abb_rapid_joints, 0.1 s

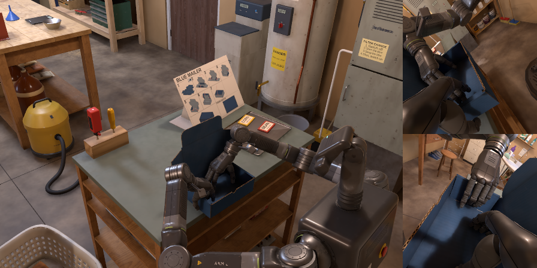R joints 76 21 -51 78 88 -85 -26, 539 -33 879, -16 4 -99, 22 98 0, 85, tips 15 -3 124, 21 97 126, 4 97 125, -13 97 122, -25 88 109. L joints 80 37 -58 89 100 -82 -43, 512 111 890, 1 0 -100, 3 100 0, 48, tips 16 -22 124, 21 -98 127, 4 -72 125, -12 -83 122, -28 -84 109. Torso joints 192. Base. Camera -187 827 1874, 59 -59 -55, -70 -71 2
T_ROB_R: MoveAbsJ [76.5,21.0,-50.9,77.8,87.6,-85.3,-26.1], vmax, fine, tool0;
T_ROB_R: g_MoveTo 84.6;
T_ROB_R: Set_thumb [14.8,-2.9,124.4];
T_ROB_R: Set_index [20.8,96.7,125.8];
T_ROB_R: Set_middle [3.9,96.8,125.2];
T_ROB_R: Set_ring [-12.8,96.8,121.8];
T_ROB_R: Set_little [-25.3,87.7,108.8];
T_ROB_L: MoveAbsJ [80.3,37.0,-58.4,89.2,100.2,-82.4,-43.5], vmax, fine, tool0;
T_ROB_L: g_MoveTo 48.5;
T_ROB_L: Set_thumb [15.7,-21.5,123.8];
T_ROB_L: Set_index [21.1,-97.8,126.5];
T_ROB_L: Set_middle [3.8,-72.2,124.6];
T_ROB_L: Set_ring [-12.3,-82.5,121.8];
T_ROB_L: Set_little [-27.7,-83.5,109.1];
Set_torso [191.7];
Set_base [0.0,0.0,0.0];

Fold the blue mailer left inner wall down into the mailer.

T_ROB_R: MoveAbsJ [76.6,19.7,-52.5,75.0,87.5,-87.2,-26.2], vmax, fine, tool0;
T_ROB_R: g_MoveTo 89.7;
T_ROB_R: Set_thumb [15.0,-2.8,124.6];
T_ROB_R: Set_index [20.9,96.1,125.6];
T_ROB_R: Set_middle [5.0,106.8,127.1];
T_ROB_R: Set_ring [-12.8,96.9,121.7];
T_ROB_R: Set_little [-25.4,86.6,109.1];
T_ROB_L: MoveAbsJ [80.2,37.0,-58.5,88.8,100.1,-82.4,-43.7], vmax, fine, tool0;
T_ROB_L: g_MoveTo 44.8;
T_ROB_L: Set_thumb [15.7,-23.1,123.8];
T_ROB_L: Set_index [21.1,-96.5,126.5];
T_ROB_L: Set_middle [3.9,-70.5,124.6];
T_ROB_L: Set_ring [-12.3,-80.5,121.8];
T_ROB_L: Set_little [-27.7,-82.5,109.1];
Set_torso [190.7];
